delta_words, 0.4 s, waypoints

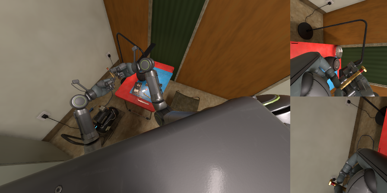R -226 431 443, -92 1 -38, -29 65 70, 0, tips 21 44 128, 23 66 129, 8 53 78, -12 50 69, -26 49 63. L -185 469 424, 90 -17 41, 23 -62 -75, 0, tips 21 -43 127, 22 -64 130, 8 -53 75, -12 -51 67, -26 -50 61. Camera 804, 0 85 52, 100 0 0

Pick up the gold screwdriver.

R right 0 open 9t500493500i499508500m500499507r500500505l500498503 L right 0 open 1t500493497i501507497m500500500r500500500l501501500
